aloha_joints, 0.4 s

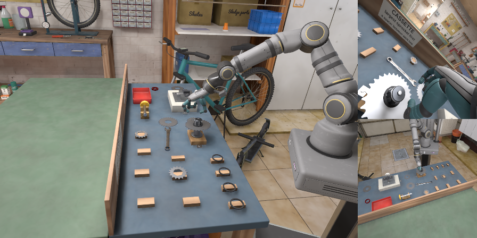R joints 50 40 51 101 -40 21 5, 570 -30 912, 0 -1 -100, 97 24 0, 27, tips 13 12 91, 13 66 92, 6 37 57. Torso joints 533. Base. Camera 401 853 1377, 22 -85 -48, -96 -29 6
[0.868, 0.692, 0.897, 1.757, -0.695, 0.365, 0.083, 0.33, 0.013, 0.012, 0.091, 0.013, 0.066, 0.092, 0.006, 0.037, 0.057, 0.533, 0.000, 0.000, 0.000]

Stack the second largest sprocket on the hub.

[0.715, 1.065, 0.809, 1.252, -0.766, 0.489, -0.007, 0.33, 0.013, 0.012, 0.091, 0.013, 0.066, 0.092, 0.006, 0.036, 0.062, 0.533, 0.000, 0.000, 0.000]
